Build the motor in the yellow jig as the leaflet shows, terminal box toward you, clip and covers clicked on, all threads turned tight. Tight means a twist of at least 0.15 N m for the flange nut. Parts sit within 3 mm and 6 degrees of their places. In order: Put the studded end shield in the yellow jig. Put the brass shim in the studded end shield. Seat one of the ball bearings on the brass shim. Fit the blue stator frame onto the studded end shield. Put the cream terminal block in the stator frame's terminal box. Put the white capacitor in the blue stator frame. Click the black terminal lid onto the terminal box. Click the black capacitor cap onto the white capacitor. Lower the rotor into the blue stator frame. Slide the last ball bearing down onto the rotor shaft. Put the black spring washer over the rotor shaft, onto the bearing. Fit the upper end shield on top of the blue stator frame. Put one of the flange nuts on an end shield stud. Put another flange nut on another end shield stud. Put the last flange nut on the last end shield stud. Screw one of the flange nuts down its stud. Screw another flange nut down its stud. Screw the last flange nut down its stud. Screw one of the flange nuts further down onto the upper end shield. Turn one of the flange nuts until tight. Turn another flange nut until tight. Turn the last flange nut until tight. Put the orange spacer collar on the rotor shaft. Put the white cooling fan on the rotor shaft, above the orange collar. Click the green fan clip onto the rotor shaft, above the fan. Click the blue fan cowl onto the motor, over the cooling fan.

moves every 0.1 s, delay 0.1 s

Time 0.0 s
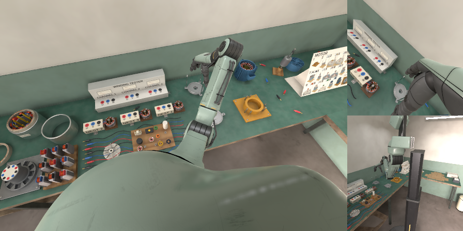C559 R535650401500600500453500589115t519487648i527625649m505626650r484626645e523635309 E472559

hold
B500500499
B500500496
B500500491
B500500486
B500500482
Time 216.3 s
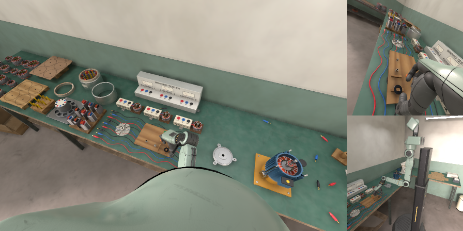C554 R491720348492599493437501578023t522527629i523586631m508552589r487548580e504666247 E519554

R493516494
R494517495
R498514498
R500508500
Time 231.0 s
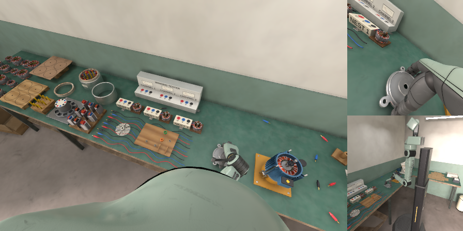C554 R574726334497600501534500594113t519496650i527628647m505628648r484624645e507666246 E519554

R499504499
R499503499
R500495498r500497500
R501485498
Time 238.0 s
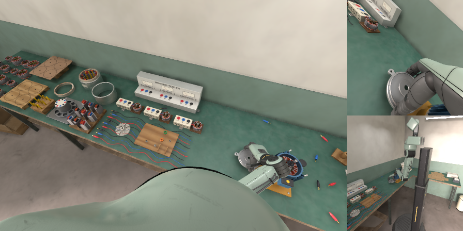C554 R608718328503600498513502599113t519494649i527627649m505627649r484620647e532661258 E519554

hold
hold
hold
R500496500
R500494500
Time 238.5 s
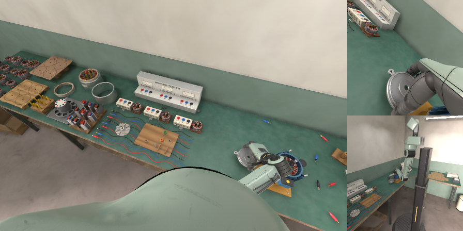C554 R607717329500600499513501599113t519494649i527627649m505627649r484620647e532660258 E519554

R500493500
R500493500
R500493500
R500493500m501491501
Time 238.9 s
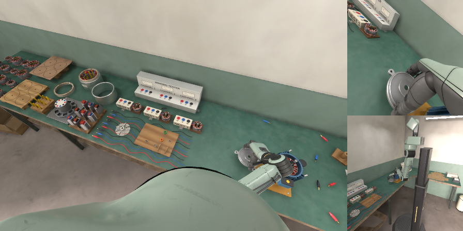C554 R607714329500600499513501599113t519494649i527627649m505627649r484620647e532660258 E519554

R500493500
R499493500
hold
hold
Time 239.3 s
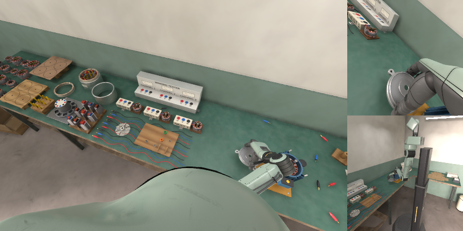C554 R607712329500600499513501599113t519494649i527627649m505627649r484620647e532660258 E519554

hold
R500491500
R500483500
R501475500
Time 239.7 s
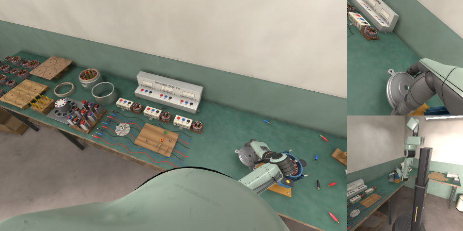C554 R607711329500600498513502599113t519494649i527627649m505627649r484620647e532660258 E519554

R500471499
R500465500
R500462500
R500460500
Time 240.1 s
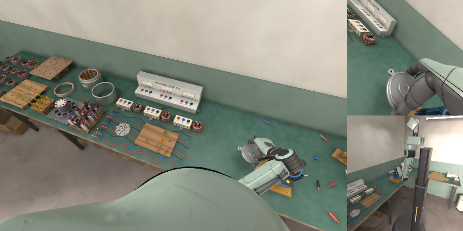C554 R607698329501600499513501599113t519494649i527627649m505627649r484620647e534660259 E519554

R500460500
R500460500500501501500
R501461499500502501500
R504464498500505500500
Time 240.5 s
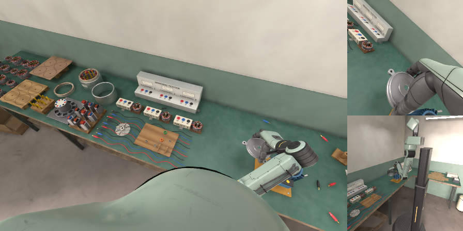C554 R607681329500600499514501599113t519494649i527627649m505627649r484620647e538658261 E519554

R507469496500509500500
R510477494500513501500
R511485494501515501500
R511491494501515500500
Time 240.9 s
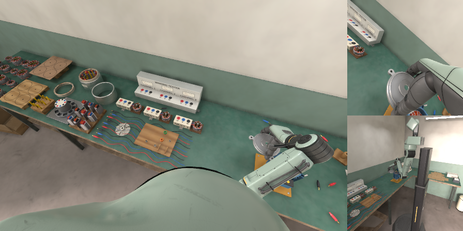C554 R610668327499600499527501596113t519494649i527627649m505627649r484620647e542656263 E519554

R511495494500514500500t502533503i498480505r500498500
R511497494500514500500
R511498494500515500500
R510499493500515500500
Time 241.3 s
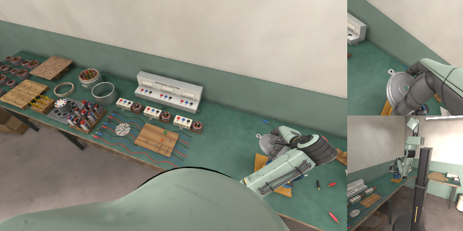C554 R615666325499600500548500588113t520494650i527627648m505627649r484620646e542656263 E519554

R510499493500515500500r501497500
R511499494500515499500
R511498494500515499500
R511498494500515500500t500534503
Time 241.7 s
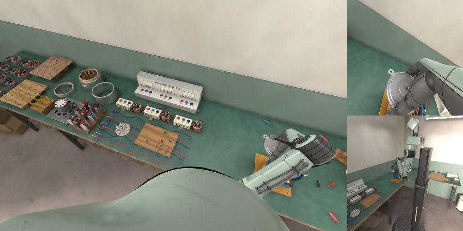C554 R620666322498600501567501574113t521494650i527627649m505627649r484619646e541656263 E519554

R511498493500515500500
R511499493500515500500
R511499494500514500500
R511498494500514499500
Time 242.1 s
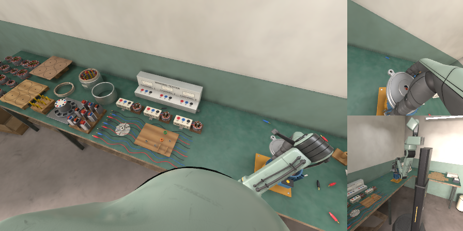C554 R625666319498600501582501557113t521494650i527627649m505627649r484619646e541656263 E519554

R511498494500515499500
R510499494500515500500t499534503
R510499494500515500500
R511499494500515500500
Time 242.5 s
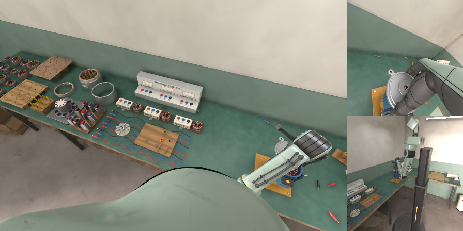C554 R630666316498600502593501537113t520494650i527627649m505627649r484619646e542656264 E519554

R511498494500514499500
R511498493500514499500
R511499493500515500500
R511500494500515500500
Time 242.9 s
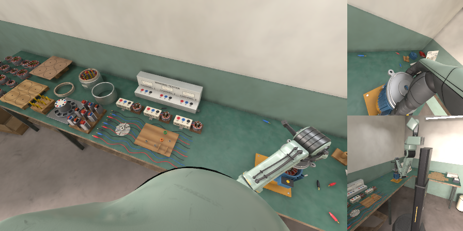C554 R635666313499600503599500515113t520494650i527627649m505627649r484619646e543655266 E519554

R510501494500514500500
R507504496500510500500
R503507498500505499500
R500505499
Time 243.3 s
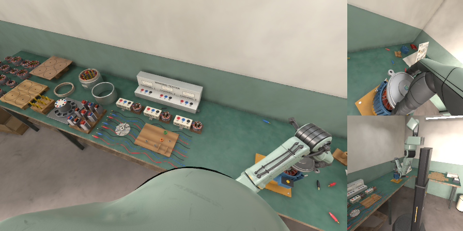C554 R639667311499600503600501494113t520494650i527627649m505627649r484619646e546653268 E519554

Rt499534503i499481505m501492500r500496501
hold
hold
R501504500502500500500
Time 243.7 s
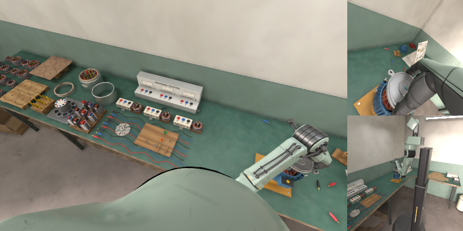C554 R639669311500600503600500493113t519494649i527626649m505627649r484619646e545654268 E519554

R501509499504499500500
R500511499503499499500
R500510500502500499500
R499513500
